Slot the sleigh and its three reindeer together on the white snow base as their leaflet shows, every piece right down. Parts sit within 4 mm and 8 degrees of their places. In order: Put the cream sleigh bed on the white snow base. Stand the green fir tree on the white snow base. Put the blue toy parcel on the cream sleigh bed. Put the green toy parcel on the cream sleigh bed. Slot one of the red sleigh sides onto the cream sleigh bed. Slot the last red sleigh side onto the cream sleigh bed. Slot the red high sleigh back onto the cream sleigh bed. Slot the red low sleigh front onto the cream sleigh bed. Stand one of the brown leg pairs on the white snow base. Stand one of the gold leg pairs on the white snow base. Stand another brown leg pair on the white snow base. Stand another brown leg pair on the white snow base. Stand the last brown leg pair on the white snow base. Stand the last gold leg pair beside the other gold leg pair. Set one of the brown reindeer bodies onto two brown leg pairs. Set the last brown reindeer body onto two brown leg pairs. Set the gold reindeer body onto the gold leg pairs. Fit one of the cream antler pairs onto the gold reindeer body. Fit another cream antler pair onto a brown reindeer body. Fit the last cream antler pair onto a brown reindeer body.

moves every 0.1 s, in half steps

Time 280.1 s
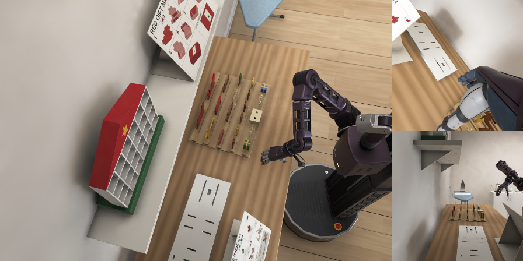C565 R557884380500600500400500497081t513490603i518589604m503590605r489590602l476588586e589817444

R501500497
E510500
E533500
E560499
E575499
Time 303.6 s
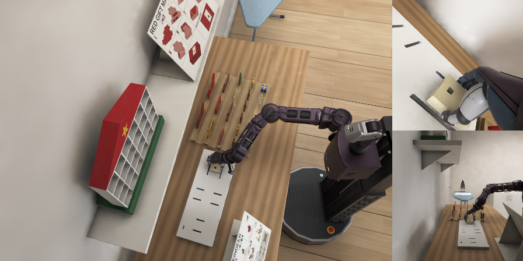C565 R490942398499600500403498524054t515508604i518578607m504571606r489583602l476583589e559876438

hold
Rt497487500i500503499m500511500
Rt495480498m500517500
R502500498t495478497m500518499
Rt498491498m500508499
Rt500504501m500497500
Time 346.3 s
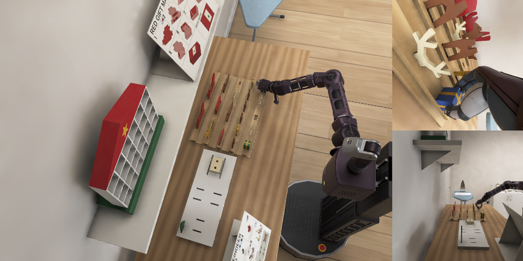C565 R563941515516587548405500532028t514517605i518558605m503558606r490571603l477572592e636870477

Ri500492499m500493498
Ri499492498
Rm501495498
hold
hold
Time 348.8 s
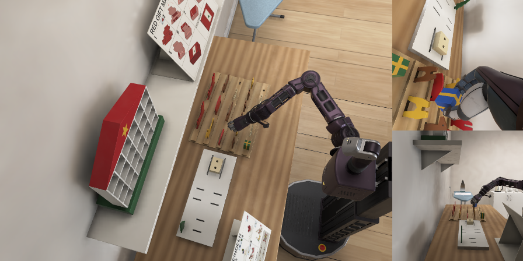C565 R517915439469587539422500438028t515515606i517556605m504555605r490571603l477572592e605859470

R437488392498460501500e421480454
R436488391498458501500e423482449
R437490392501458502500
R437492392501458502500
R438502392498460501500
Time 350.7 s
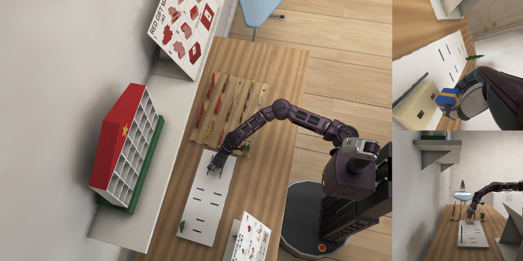C565 R489927394452587514471499404028t515515606i517556605m504555605r490571603l477572592e571872441

R503498497
hold
hold
R501508493509500496500e494488487
R502514490515500493500e485484476
R502510490513500494500
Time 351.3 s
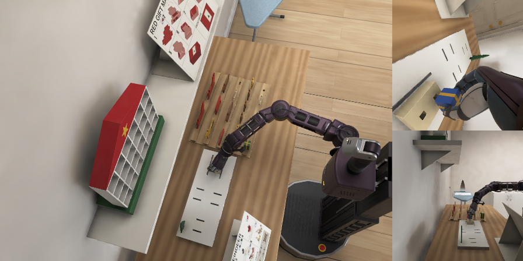C565 R489929393455587519471506404028t515515606i517556605m504555605r490571603l477572592e569870438

hold
hold
hold
R501500497
R503502497500498500500
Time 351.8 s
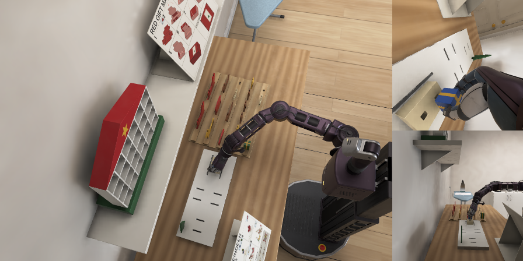C565 R489929393455587520471507404028t515515606i517556605m504555605r490571603l477572592e569870437

R503502497
R503502497
R501504497
R501506497
R501508497
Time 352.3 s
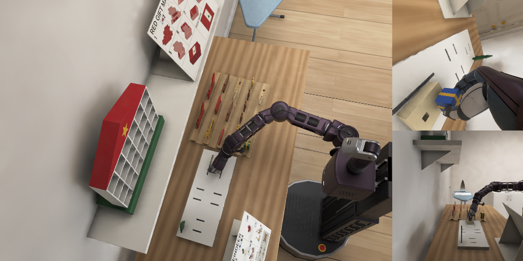C565 R489931393455587519472507404028t515515606i517556605m504555605r490571603l477572592e569871437

R501508497
R502506499
R502506499
R502506499
R501508497
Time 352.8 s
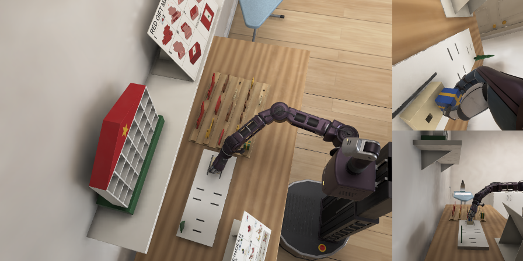C565 R489933393455587519472507404028t515515606i517556605m504555605r490571603l477572592e568872437

hold
R503502497
hold
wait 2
Rt498489499i500512500m500511500
Rt497483498i499511500m501510499
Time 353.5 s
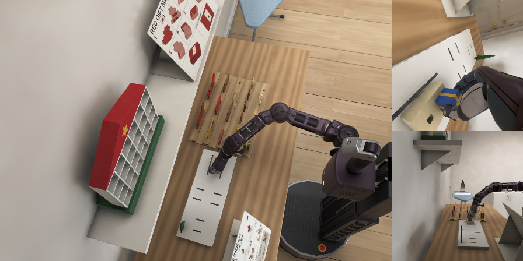C565 R489934393455587519472507404031t514514606i517557605m504557604r490571603l477572592e568873437

Rt498482498i499511499m501510499
Rt499494499i500508499m500509500
Rt500506500i501504500m499505501
Rt501510501i501501501m499502502
Rm499499501
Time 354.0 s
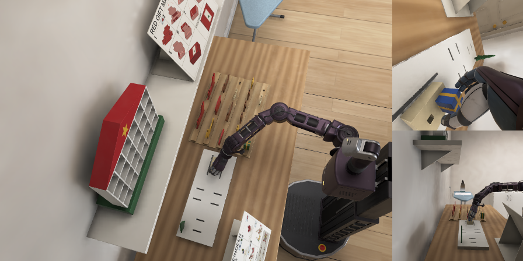C565 R489934393455587519472507404052t512505604i517570605m504570605r490571603l477572592e568873437

Rt501504500
Rt500502500
hold
Rt500501500
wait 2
R501486497t500499500i500501500m500501500
R502472499
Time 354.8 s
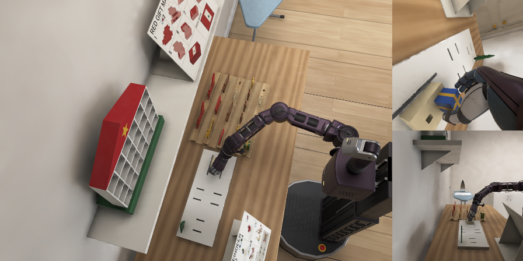C565 R489932393455587519472507404047t513509605i517570605m503569605r490571603l477572592e568872437

R509458505501508502500
R519456509501518502500
R535466519500534500500
R546482530499548498500e525452532
R558494536498558501500
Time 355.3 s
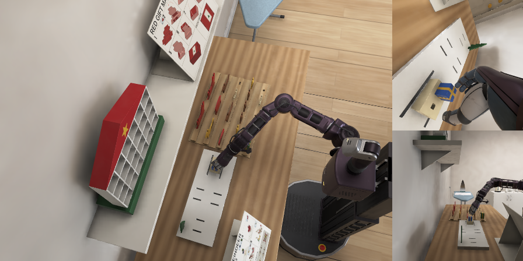C565 R497925398462587531448507415048t513509605i517570605m503570605r490571603l477572592e572860442

R561500538497566503500
R563502542497570503500
R563504544497572503500
R563506544499572503500
R563510544499572503500e505504506
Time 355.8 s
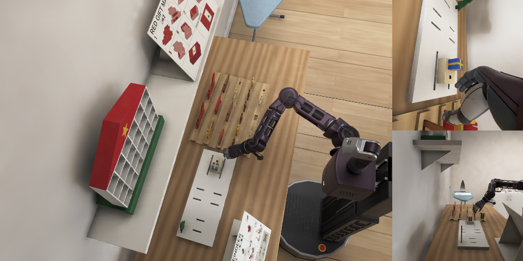C565 R513926410483587546409503460049t513509605i517570605m503570605r490571603l477572592e579863451

R563512544501572502500e499484498
R563512544501570502500e491466484
R561514543503568501500e488456479
R556510541503562501500e481442462
R549508535503554501500e482440460
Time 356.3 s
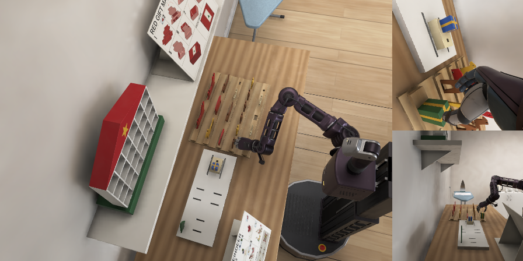C565 R529929421508587548401500516049t513509605i517570605m503570605r490571603l477572592e577855448

R537504529503542501500e486448463
R523504516502526499500e491470475
R511502506
R504500500501504497500
hold
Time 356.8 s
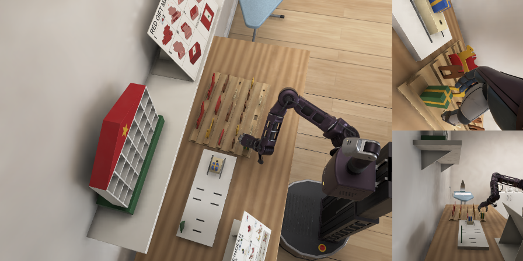C565 R533930425516587547405500531049t513509605i517570605m503570605r490571603l477572592e575848443

hold
R497514497e491502489
R495530498e484504479
R496534500e485510481
R499530498
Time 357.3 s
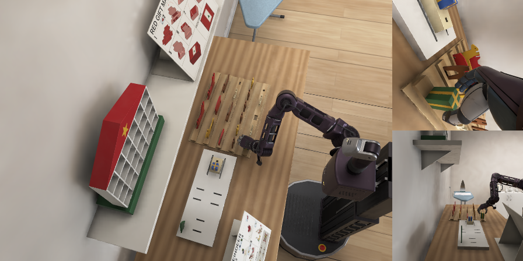C565 R532935425516587547405500532049t513509605i517570605m503570605r490571603l477572592e573849440

R502518499
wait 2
R501498497
hold
Rt502512500i500488500m500488500
hold
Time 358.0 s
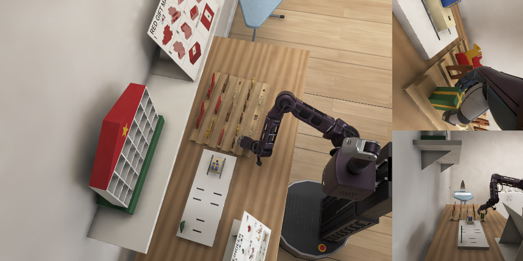C565 R532937425516587547405500531044t513511605i517568605m503568605r490571603l477572592e572851440

Rt501510500
hold
Rt500506499i501496499m500496499
Rt501508499i501494500m500494499
Rt501510497i501492499m500493498
Rt501512497i500491499m500492498
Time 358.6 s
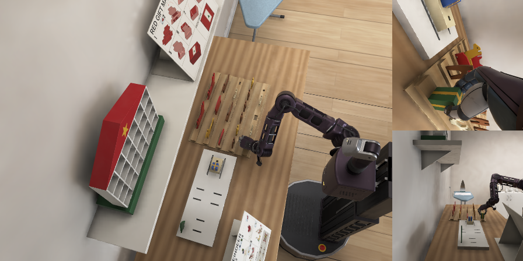C565 R532937425516587547405500531028t514518605i519558606m503558606r490571603l477572592e572851440

Rt501515496i499491498
Rt500517495i498491497m501493497
hold
hold
hold
R501488497
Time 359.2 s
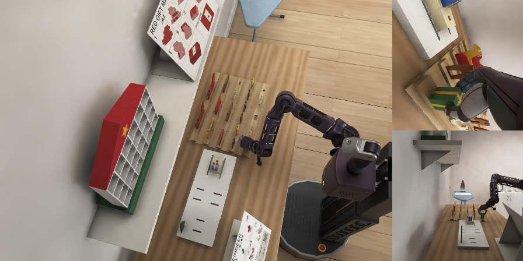C565 R532937425516587547405500531027t515518604i517558605m504558605r490571603l477572592e572851440

R501476497
R501464497
R496454495
R481442487
R459432477e501448467
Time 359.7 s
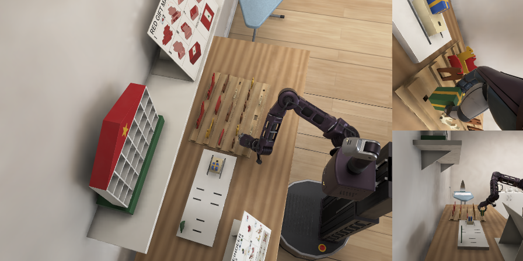C565 R531928424516587547405500532027t515518604i517558605m504558605r490571603l477572592e574845440

R430442461e483454437
R404456447500498500500e468482424
R389476438500496500500e458526431
R385490439
R394504444501496502500
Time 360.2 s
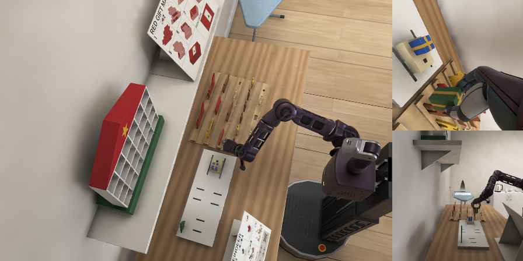C565 R507918412516587547405501530027t515518604i517558605m504558605r490571603l477572592e567844423

R407510448
R434520459
R458524475
R483518490
R497508497
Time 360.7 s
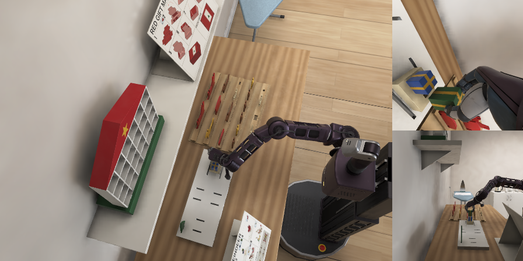C565 R491923404515587548404501529027t515518604i517558605m504558605r490571603l477572592e560857410

hold
hold
hold
R502508495500494500500
R502514490498490501500
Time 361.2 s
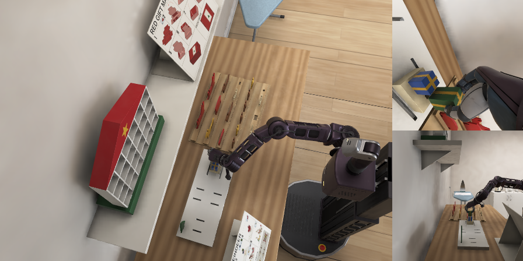C565 R491924403513587548404500526027t515518604i517558605m504558605r490571603l477572592e560857410

R500512491
R500502496
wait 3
R502500499
R501500497500498500500
R501502497
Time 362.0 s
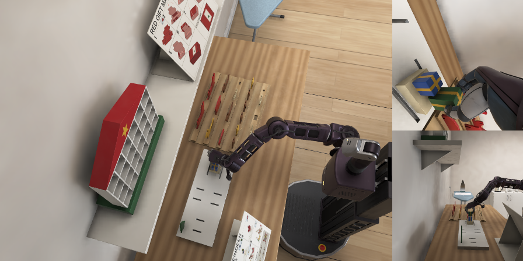C565 R491925403512587548403500524027t515518604i517558605m504558605r490571603l477572592e560858411

R501502497e498512505
R501504497e497514503
R503506497e499516507
R503506497
R502506499
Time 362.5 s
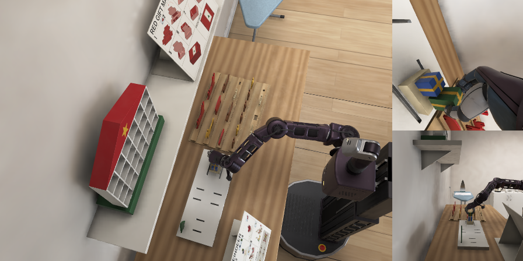C565 R491927402512587548403500524027t515519604i517558605m504558605r490571603l477572592e560861412

R502506499
R502506499
R501506497
R501506497
R502506499
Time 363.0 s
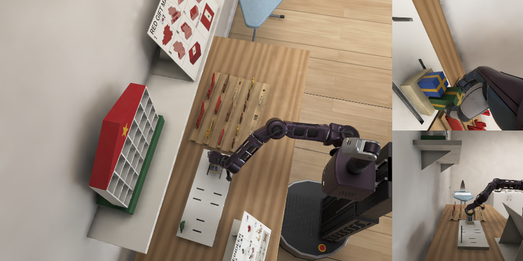C565 R491929402512587548403500524027t515518604i517558605m504558605r490571603l477572592e560862412

R502502499
hold
hold
Rt496490500i500512500m500511500
Rt496486500i499513500
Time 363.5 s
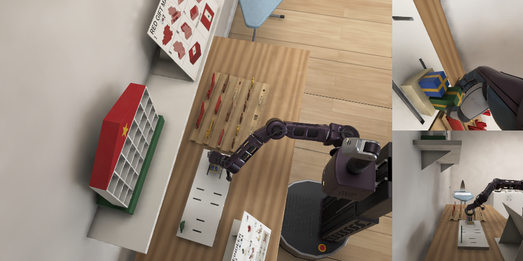C565 R491929402512587548403500524034t513516604i517563605m504562605r490571603l477572592e560862412

Rt496485500i499513500m501510499
Rt498492499i500507499m500507499
Rt500502500i501500500m500502500
Rt500505500i501497500m499500501
Rm499498501
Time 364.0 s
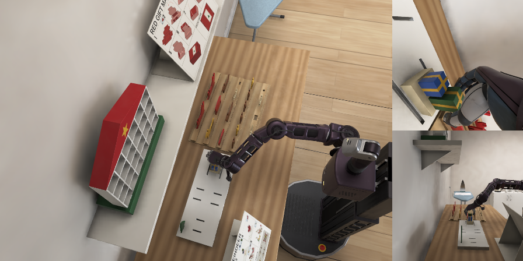C565 R491929402512587548403500524049t511508604i517570605m504570605r490571603l477572592e560862412

hold
Rm500499500
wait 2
R502484499t502500500r500499500l500499500
R502468499
R506448508498502501500
R512438523494506501500
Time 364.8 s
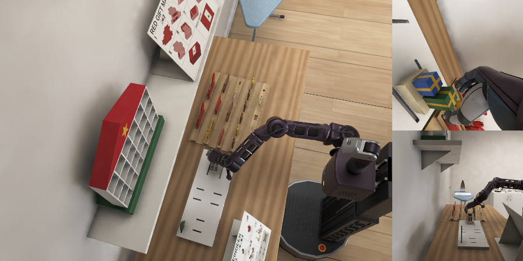C565 R491924403512587547403500524047t512510604i517569605m503569605r490570603l477571592e561859413

R528448562486512504500
R541468598478518505500e540460605
R547492615475522507500e551474613
R547504610475522509500e554488605
R538508586482518508500
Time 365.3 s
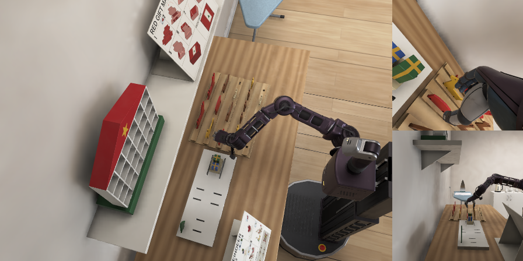C565 R500917425512595529408500538047t512510604i517569605m503569605r490570603l477571592e571851437

R528506562487512506500
R516502530493506503500
R507500510
hold
hold
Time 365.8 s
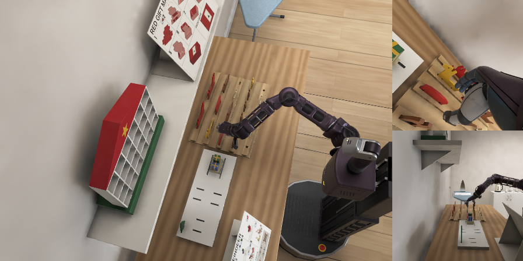C565 R504918434511597523410500543047t512510604i517569605m503569605r490570603l477571592e576851445

B499498503
B496493510
B492486522
B488479534
B485471546
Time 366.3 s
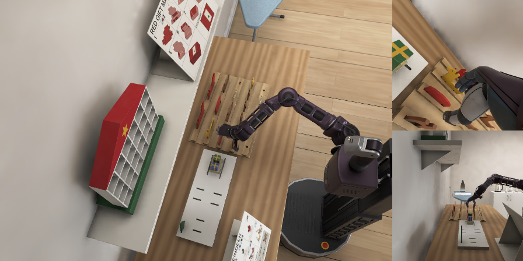C565 R504918429510597523407500538047t512510604i517569605m503569605r490570603l477571592e575851446

B481464555
B479459563
B477455571
B476451576
B475449580
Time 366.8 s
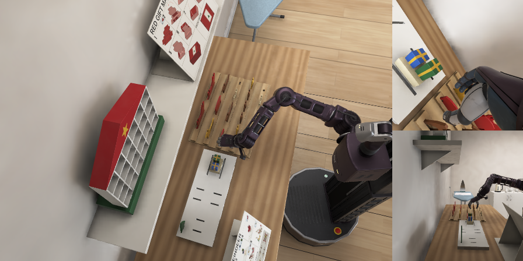C565 R505918414504597525401500515047t512510604i517569605m503569605r490570603l477571592e570851447

B474448581
B474449579
B475449578
B477452574
B478456569
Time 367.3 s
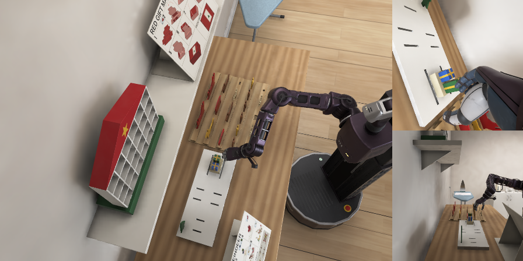C565 R512918397497597525401500486047t512510604i517569605m503569605r490570603l477571592e565851446

R500500498 B480462559
B483468551
B486475540
B490482529
B494488518
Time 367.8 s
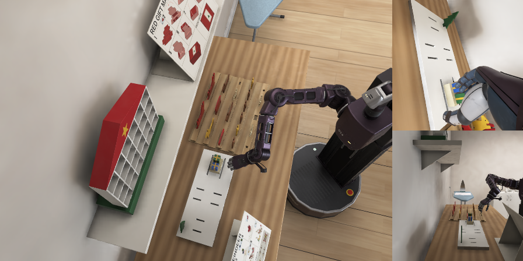C565 R518918387492597524405500469047t512510604i517569605m503569605r490570603l477571592e562851445

hold
B501498501
B503498499
B504496500
B505495500
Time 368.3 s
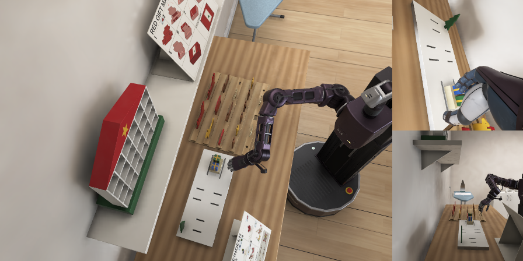C565 R517918386492597524405500468047t512510604i517569605m503569605r490570603l477571592e560851445

B506494500
B507493500
B507493500
B507493500
B506494500
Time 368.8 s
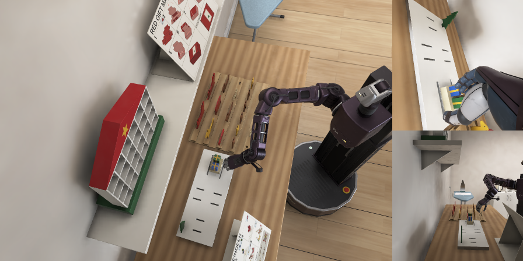C565 R512918388492597524405500468047t512510604i517569605m503569605r490570603l477571592e555851446

B505495500
hold
B501499500
hold
hold
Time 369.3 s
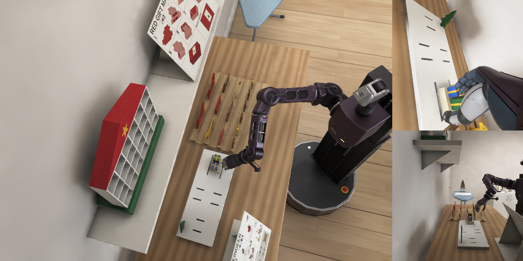C565 R510918388492597524405500468047t512510604i517569605m503569605r490570603l477571592e553851447

hold
hold
hold
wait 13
E499500
E485499
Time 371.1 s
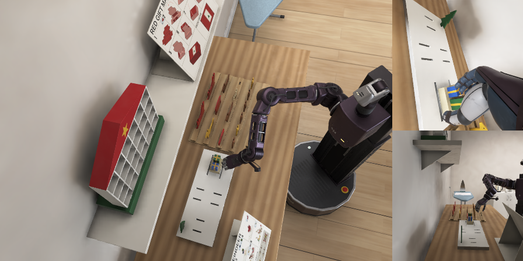C565 R510918388492597524405500468047t512510604i517569605m503569605r490570603l477571592e553851447

E458496
E430494
E414492
E422493
E448495
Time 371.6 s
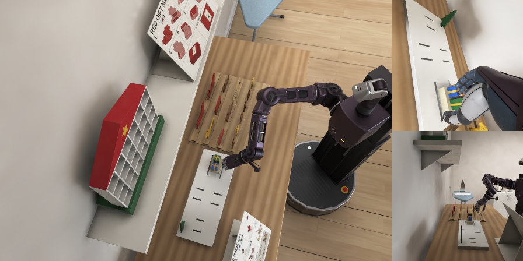C565 R510918388492597524405500468047t512510604i517569605m503569605r490570603l477571592e553851447

hold
hold
hold
hold
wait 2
R495498520496504498500t500508500i501493500m500493500r500493500l500495500
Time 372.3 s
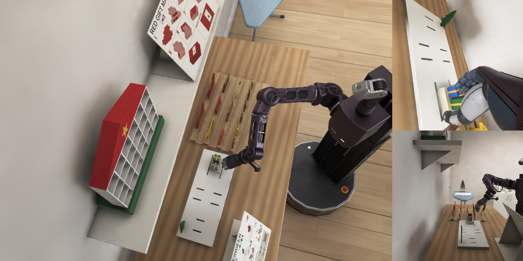C565 R510918388492597524405500468047t512510604i517569605m503569605r490570603l477571592e553851447

R485496545490508497500t500504500i501498500m500498500r500494500l500494500
R473494574484514495500t501518498i500491499m500496499r500494500l500494499
R464494594478518495500t500504500i500495500m500495500r500494500
R457494611474522496500t500503500m500495500r500494500l500496500e507508608
R455494621472524496500t500499501i500497501m500496501l500495500e515510611
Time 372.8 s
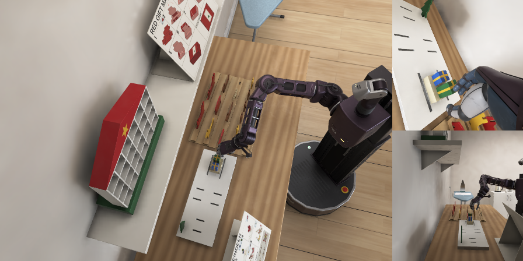C565 R502918407498600509402500481028t513521604i518561605m503561605r490560603l477563592e553853467

R456494625472524496500t500501500i500498500m500499500l500496500e523516609
R454494627472524498500t502518495i500490498m500495499
R454494625472524498500t500501500i500498500m500497500
R454494623472524500500t501509498i500494499m500496499
R456494625472524502500t499492503i500503501m500500501
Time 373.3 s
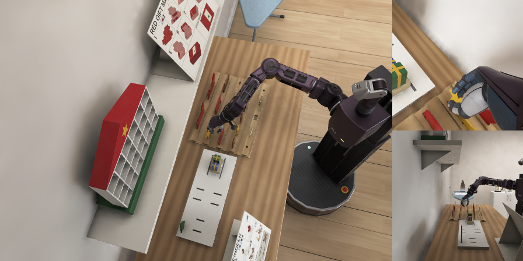C565 R490916439500599484400500502015t513528603i518554605m503556605r490558603l477559592e561859493

R456496625472524504500m500501500e534520560
R454496625470524504500
R454496623472524506500t500497500
R459502617474524506500
R463506607476522505500
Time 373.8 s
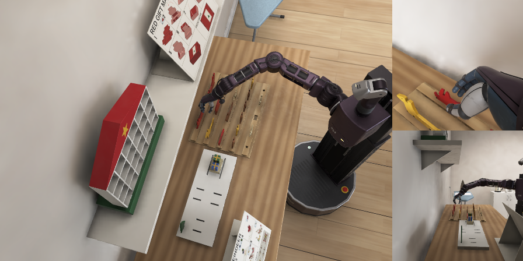C565 R478916470491592461403500523022t513522605i518557605m503557605r490558603l477559592e568864504

R471514582480516505500
R480520557488512505500
R490514529494506504500
hold
hold
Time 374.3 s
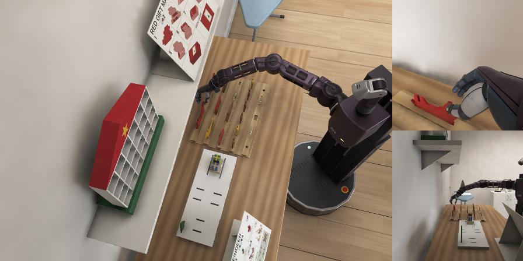C565 R473919483484586452405500531023t513522604i518557605m503557605r490558603l477559592e568868504

hold
hold
hold
R504498496
hold
hold
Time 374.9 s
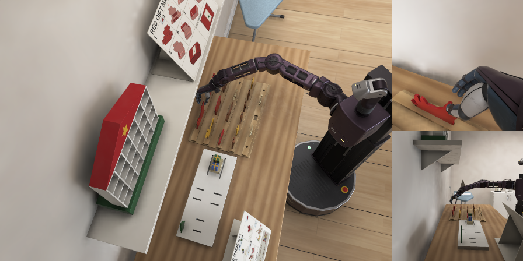C565 R473919482484587452405500531023t513522604i518557605m503557605r490558603l477559592e568868504

R504498498
hold
hold
R504514502
R504532506
R502550504500502500500
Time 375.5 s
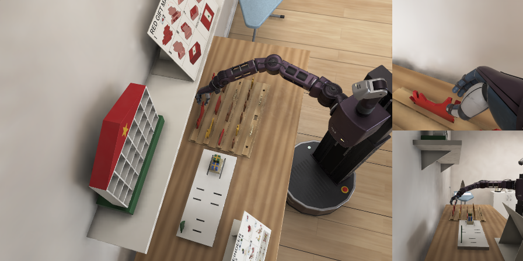C565 R473923483484587452405500531023t513522604i518557605m503557605r490558603l477559592e568869504

R502558500
R504554498
R504540498
R504522498
hold
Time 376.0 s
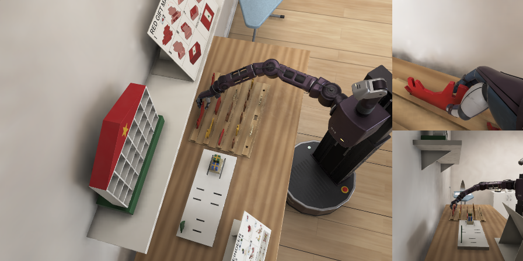C565 R473934483484587452405500532023t513522604i518557605m503557605r490558603l477559592e566874501

hold
hold
Rt501511500i500492500m500492501
hold
Ri500492500m500491500
Rt500504500i500494500m500494499
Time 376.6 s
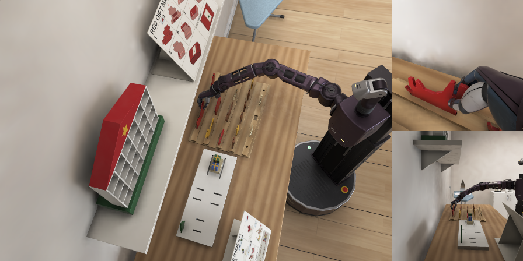C565 R473934483484587453405500532005t514531605i518549606m503549606r490558603l477559592e566874501

hold
Rt499503500i500495499m500496499
Rt499505499i499494498m500495499
Rt499507498m500494499
Rt499509496i499496498m500494498
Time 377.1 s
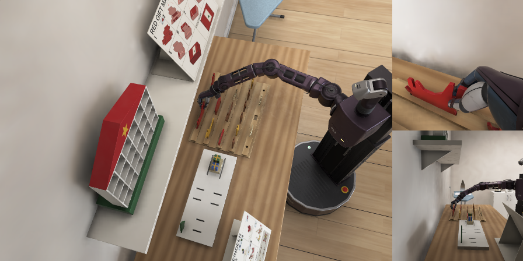C565 R473934483484587453405500532002t513530605i517545606m503545606r490558603l477559592e566874501

Rt499511495i500498498
Rt499512495i500500499m501496497
hold
hold
R502486498
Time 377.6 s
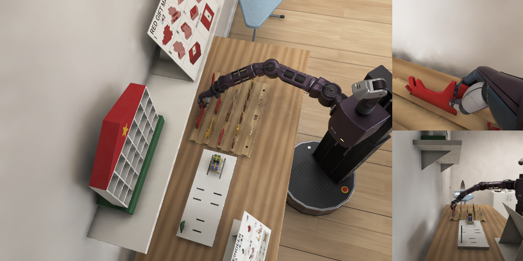C565 R473934483484587453405500532002t512532604i517547605m503547606r490558603l477559592e566874501

R502474500e500482502
R504462500e500476506
R504454498e507480510
R504442496
R506426494
